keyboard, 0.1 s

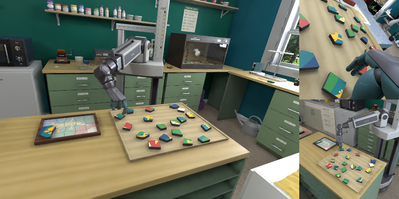R -136 431 845, -1 100 0, 87 1 -49, 60, tips 15 10 122, 23 85 123, 6 84 123, -9 32 78, -18 32 70. Base. Camera 490, 4 38 92, 100 -9 0

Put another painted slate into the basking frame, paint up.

> d1 f4 w1
